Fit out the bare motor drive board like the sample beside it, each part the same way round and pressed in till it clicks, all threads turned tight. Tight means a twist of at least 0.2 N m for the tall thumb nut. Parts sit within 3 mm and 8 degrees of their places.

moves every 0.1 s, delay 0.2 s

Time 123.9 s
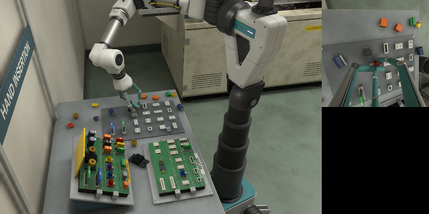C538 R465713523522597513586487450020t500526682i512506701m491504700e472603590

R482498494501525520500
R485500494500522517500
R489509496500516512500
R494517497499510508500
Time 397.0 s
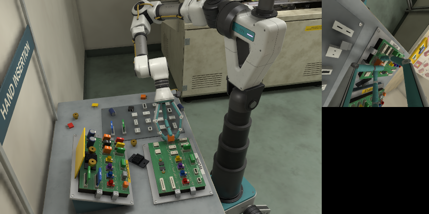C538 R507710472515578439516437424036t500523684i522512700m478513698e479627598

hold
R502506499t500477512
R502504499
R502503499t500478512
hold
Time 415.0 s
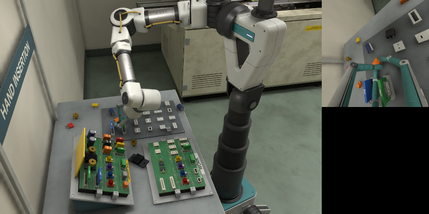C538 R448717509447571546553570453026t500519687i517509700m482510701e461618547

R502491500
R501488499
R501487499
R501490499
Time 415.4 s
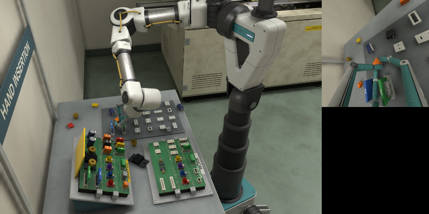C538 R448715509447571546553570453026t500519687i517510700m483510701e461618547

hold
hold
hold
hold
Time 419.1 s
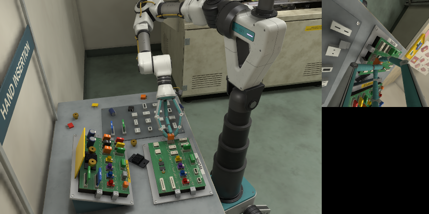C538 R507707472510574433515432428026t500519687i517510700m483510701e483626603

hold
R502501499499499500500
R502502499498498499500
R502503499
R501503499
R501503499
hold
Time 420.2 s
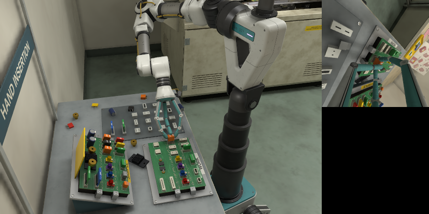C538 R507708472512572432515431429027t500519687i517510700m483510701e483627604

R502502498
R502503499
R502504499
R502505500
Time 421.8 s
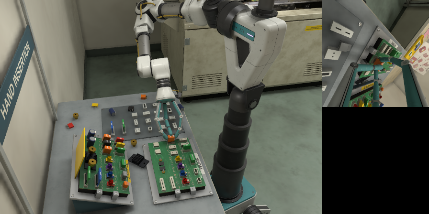C538 R507710472512572431515430430033t500521686i519514700m481514701e483627604

Rt500491505i499499500m501499500
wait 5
R501504499t500488508
R501505499t500486510
R501507500
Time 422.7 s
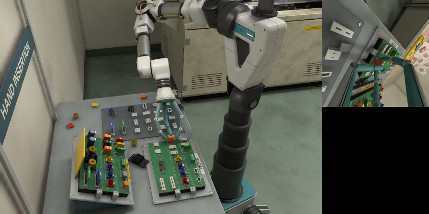C538 R507710472512572432515430430037t500521685i521516700m478516701e483628603

R500508500t500484510
Rt500480511
Rt500477512
hold
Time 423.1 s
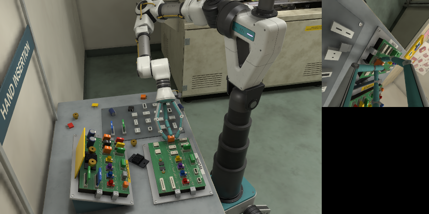C538 R507710472512572431515430430038t500523685i521516700m478516701e483628603

R501507499t500477511
Rt500477511
Rt500477511
Rt500476512
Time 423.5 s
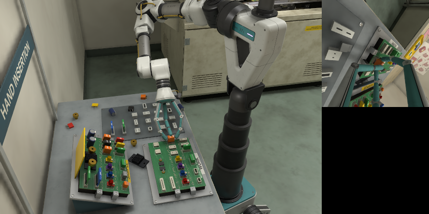C538 R507710472512571431515430430037t500522686i521516700m478516701e483628604

hold
R501509499
R500511499
R500512500
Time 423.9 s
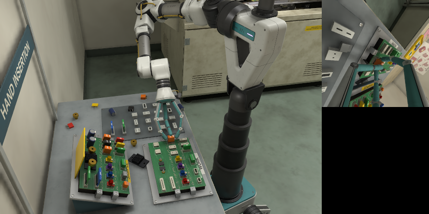C538 R507710473512571431515430430036t500520686i521516700m478516701e483628604

R500513500
Rt500476512
R501510498
hold
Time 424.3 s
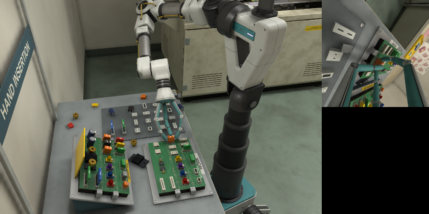C538 R507711473512571431515430431036t500520686i521516700m478516701e484628604

Rt500477512
hold
R501508498
R501503498
R501495499
R499484504502498502500
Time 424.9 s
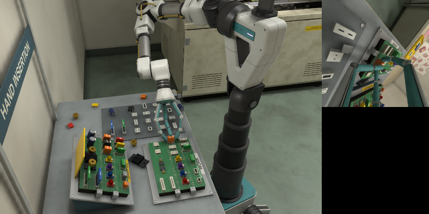C538 R507712473512571431515430431037t500521685i521516700m478516701e484628604

R497476512502496504500
R494478519502488508500t500487506
R493485522501480513500t500506497i500499500m500499500
R492493522500473516500t500517492i501498500m499498500
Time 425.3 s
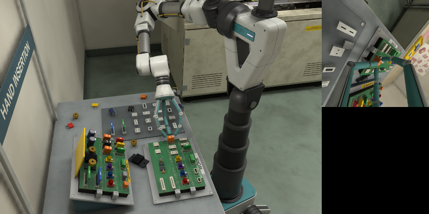C538 R506708474512572432518431430025t500504695i521516700m478516701e485626606

R490498522500469517500t500516492m499498499
R490499522499468518500t500509495i501499500
R489500522498467518500t500504498
R490500523497467517500
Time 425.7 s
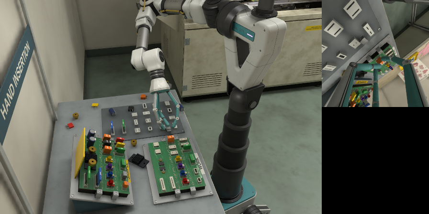C538 R503705483518576437549437439033t500517688i522514700m478514700e489621611

R490500523496467516500
R490500523496467516500
R490500523495467516500e507493507
R489500522494466515500
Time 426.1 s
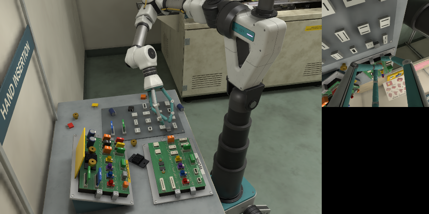C538 R500705490525578442574446460035t500519687i522514700m478514700e492620614

R489500522493466514500
R489501523493466514500
R489501523492466513500
R490501523491466513500
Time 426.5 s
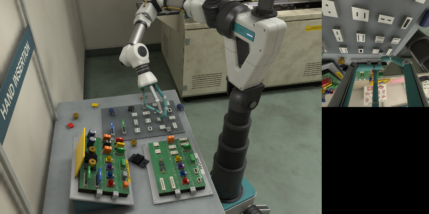C538 R496706498534579449592460499035t500519687i522514700m478514700e493618616

R489501523491466512500
R489500523490466511500
R489500523490466510500
R490501522489466510500
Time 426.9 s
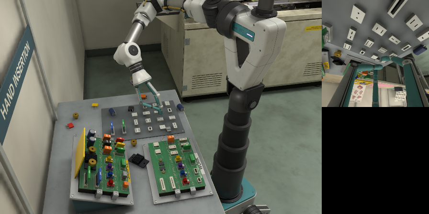C538 R492706506541579455590475537035t500519687i522514700m478514700e494618617

R490501522488467509500
R490501523487467509500
R489501523486467508500
R489501523485467508500
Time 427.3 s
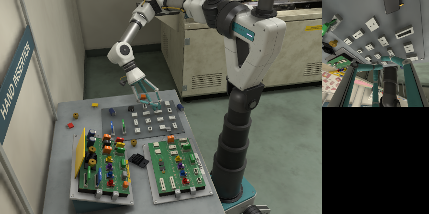C538 R489707514548579461572490569035t500519687i522514700m478514700e493618616

R489501523485467507500
R490501523484467506500e494502494
R490500523484467505500e493502493
R489501522483467505500e493503493
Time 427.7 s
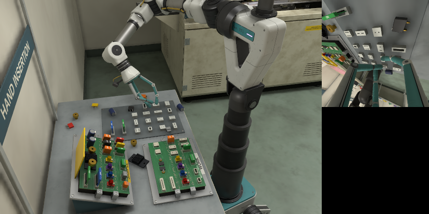C538 R486707522555577468542508590035t500519687i522514700m478514700e492619615

R489501523482468504500e493504493
R489501523482468504500
R490501523481469503500
R490501522480469502500
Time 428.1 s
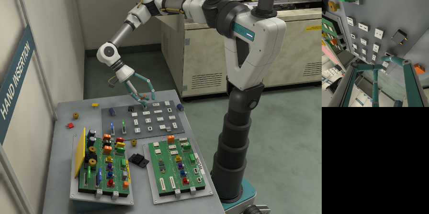C538 R482708530562574474508527596035t500519687i522514700m478514700e490620613

R490501523480469501500
R490501523479469501500
R490501523479470500500
R490501523478471500500
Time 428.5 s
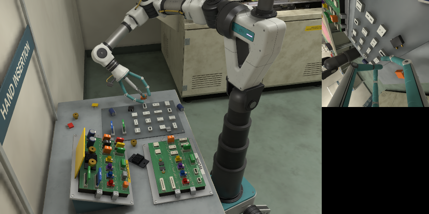C538 R479708538569570481475547585035t500519687i522514700m478514700e488622611

R490501523477471499500
R490502523477471499500
R490502522477472498500
R490501521477474497500
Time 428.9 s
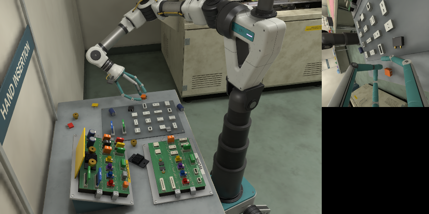C538 R476709545574566486455563563035t500519687i522514700m478514700e486624608

R491501520478476497500
R492501519480478497500
R494501516482481497500e493506488
R499505512486486498500e493505490
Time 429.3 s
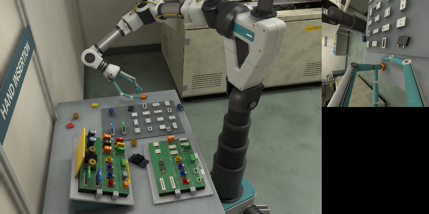C538 R472709553579561493443578525035t500519687i522514700m478514700e483627604

R503510508490490498500
R505510504
hold
R503502500
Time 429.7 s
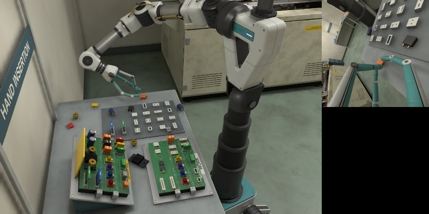C538 R471711558582557496443582504035t500519687i522514700m478514700e482629601

hold
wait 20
R503503499500499501500
R506508499
R508512499500498501500
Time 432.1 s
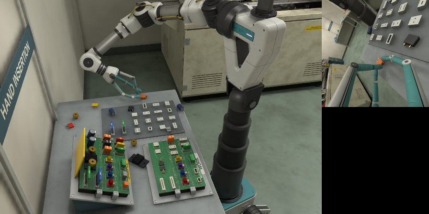C538 R472712558582557497443582502035t500519687i522514700m478514700e481629600

R508513499500498500500
R507511499
R506508499
hold
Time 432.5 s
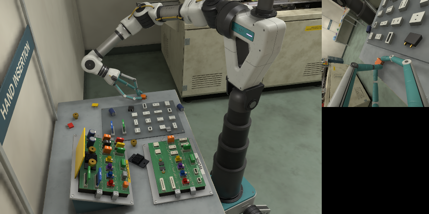C538 R473716558582558498442582501035t500519687i522514700m478514700e482630600

R503501500
hold
hold
hold
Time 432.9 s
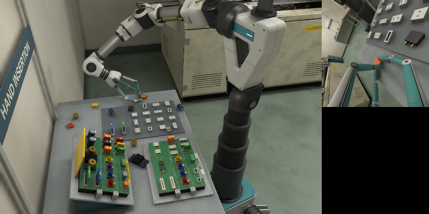C538 R474718558582557499443582501035t500519687i522514700m478514700e482632600

Ri494495500m506496500
hold
Ri494496499m506496500
Ri496498499m504497500
Ri493498498m507496499
Ri491497498m509496498
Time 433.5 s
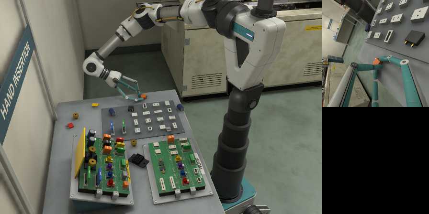C538 R474718558582557499443582501028t500519687i518510700m482510700e482632600

Ri490497498m511497497
Ri489498498m511499497
Ri488499497m512501497
Ri488500497m513502497
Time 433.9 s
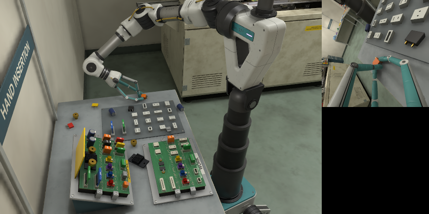C538 R474718558582557499443582501026t500519687i517508700m483508700e482632600

hold
hold
R502495499
R502491499
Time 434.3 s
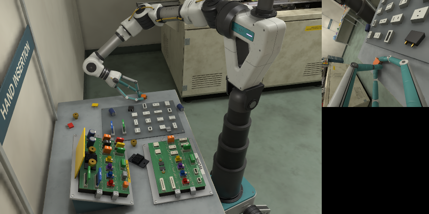C538 R474718558582557499443582501026t500519687i518509700m483510700e482632600

R501488499
R501487500
R501490500
hold
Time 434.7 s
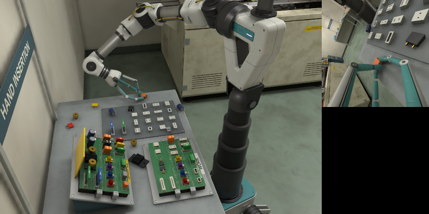C538 R474716558582557499443582501027t500519687i518509700m484511700e482631601

hold
hold
hold
hold
